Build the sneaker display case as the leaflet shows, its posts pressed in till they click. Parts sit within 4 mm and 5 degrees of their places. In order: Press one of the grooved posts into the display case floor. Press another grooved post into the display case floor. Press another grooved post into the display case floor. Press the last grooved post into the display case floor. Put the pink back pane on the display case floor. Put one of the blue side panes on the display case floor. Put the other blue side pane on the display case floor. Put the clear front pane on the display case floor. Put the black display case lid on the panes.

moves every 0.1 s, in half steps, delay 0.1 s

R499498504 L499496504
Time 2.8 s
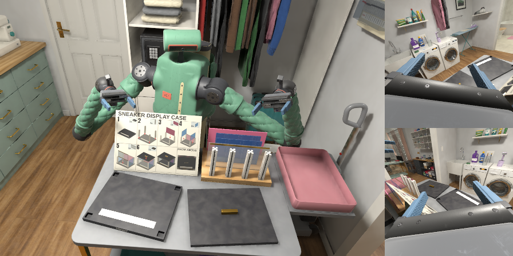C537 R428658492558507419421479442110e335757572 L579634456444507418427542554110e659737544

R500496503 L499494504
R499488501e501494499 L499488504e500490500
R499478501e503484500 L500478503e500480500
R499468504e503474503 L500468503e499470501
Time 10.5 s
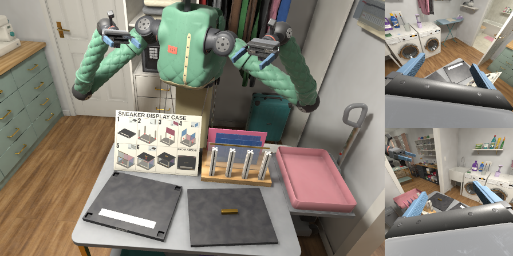C537 R435593510558507419421480442110e342692591 L550588462434533432432511572110e659664539

L445536497520500497500e490474465
L448536499520498497500e487472465
L449538501520498497500e490472468
L451540502520496497500e491470469
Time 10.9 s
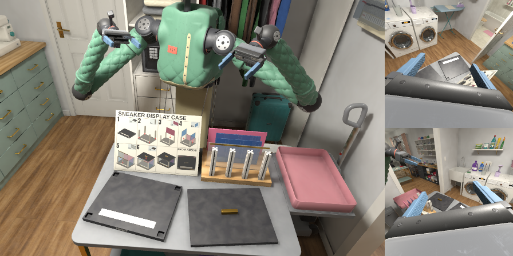C537 R435593510558507419421480442110e342692591 L538597461435543437431502573110e657659532

L453542502520496494500
L458542503520494494500
L463542503520494494500e488472472
L465546505518492493500e490470473
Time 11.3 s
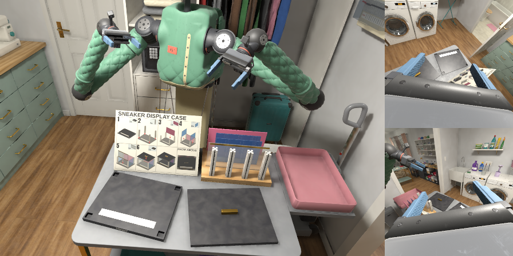C537 R435593510558507419421480442110e342692591 L529606460439554442429494570110e656652526

L470544505517490491500e490470473
L475546506517490491500e488474475
L479546505517488491500e490474476
L485548504517488491500e490474479
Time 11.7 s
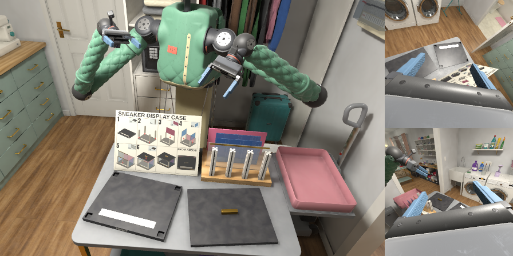C537 R435593510558507419421480442110e342692591 L522616460446565446424490564110e655645522

L487544504515486493500e491476480
L493544504515486493500e491476483
L497544506514486491500e493478485
L500544506511484491500e496478487
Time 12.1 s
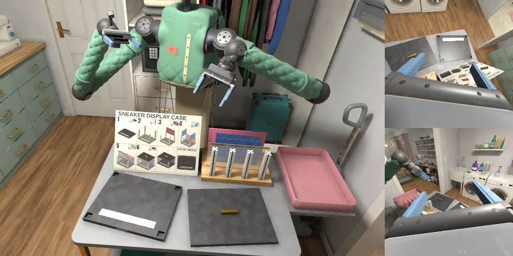C537 R435593510558507419421480442110e342692591 L520627461455574449417487555110e654638519

L503544506511484491500e491478486
L507542504511484491500e494478489
L510540504511484491500e496480490
L513536504510484493500e494480492
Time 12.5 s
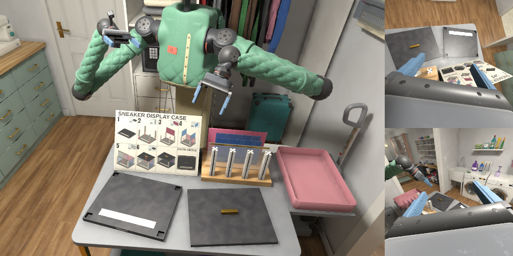C537 R435593510558507419421480442110e342692591 L520637461466580452411488544110e655632518

L514536505508484491500e498482493
L517534505508484491500e494484492
L517532505507484493500e497482494
L518530504507484493500e497486494
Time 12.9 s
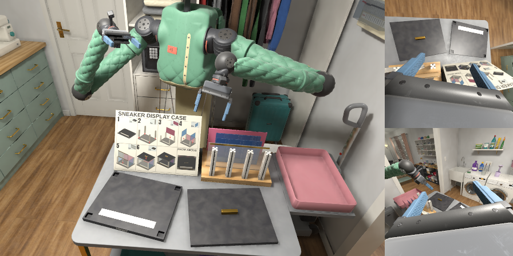C537 R435593510558507419421480442110e342692591 L524645461476585454406491533110e655627518

L520528505506484494500e496488496
L518526507506486494500e494490494
L518524507504486493500e496492493
L517520505504488493500e496490493
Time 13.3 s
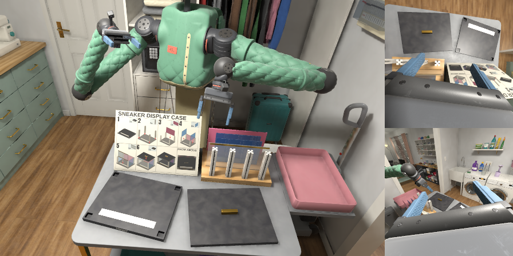C537 R435593510558507419421480442110e342692591 L528652462485588455402494521110e656623518

L516518504504488496500e499490496
L516516504503490497500e499492499
L514514505501490496500e500496497
L514512505501492496500e496496496
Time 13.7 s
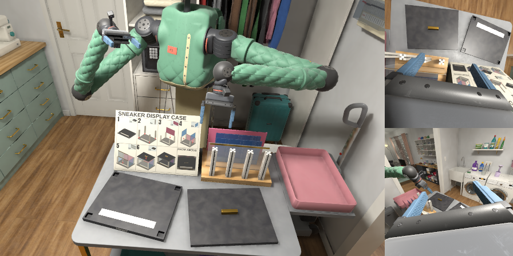C537 R435593510558507419421480442110e342692590 L531656462492590457401497513110e657621519

L511512506503494497500e494496494
L510508504503494497500e499500496
L506504503e493500493
L504502504500496497500e496500493
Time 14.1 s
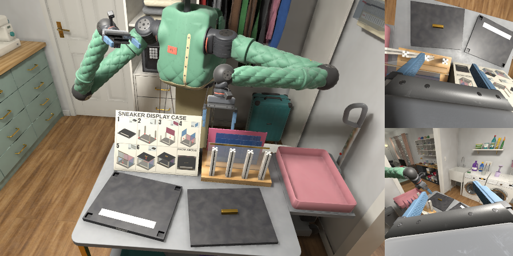C537 R435593511558507419421480442110e342692591 L534659462496591458400499508110e657620520

Le494498492
hold
hold
hold
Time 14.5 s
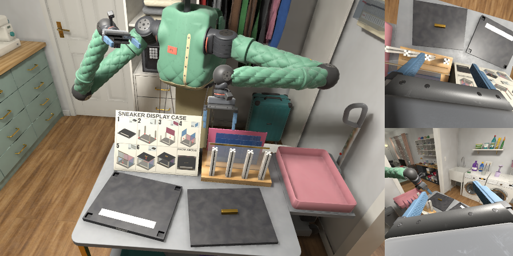C537 R435593511558507419421480442110e342692590 L535660463498591458400500506110e657619519

hold
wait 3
L497494506
L499494507
hold
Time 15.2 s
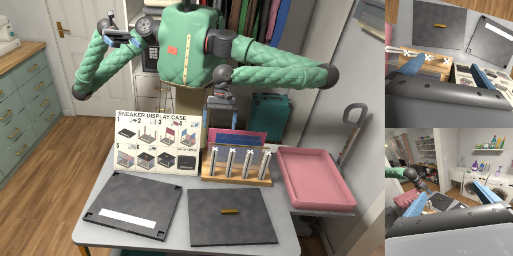C537 R435593510558507419421480442110e342692590 L535660463498591458400500506110e657619519

hold
hold
L497520503500500500460
L497544503500500500460
L496564504500500500460
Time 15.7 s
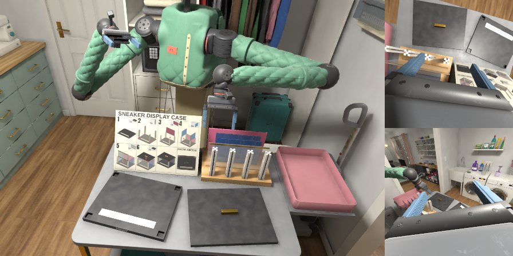C537 R435593511558507419421480442110e342692590 L535661463498591458400500506110e657619520

L496572504499500501460
L496574504499500501465
L499572504
L497574503
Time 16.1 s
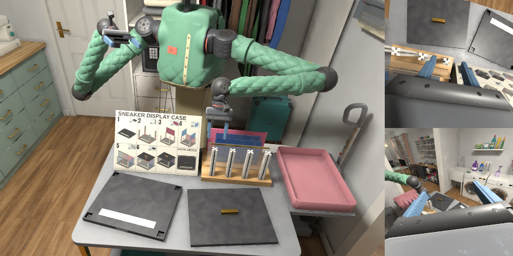C537 R435593510558507419421480442110e342692590 L534676463497591458400500506052e657623520

L497570500
L497568497
L498564493
L498554493
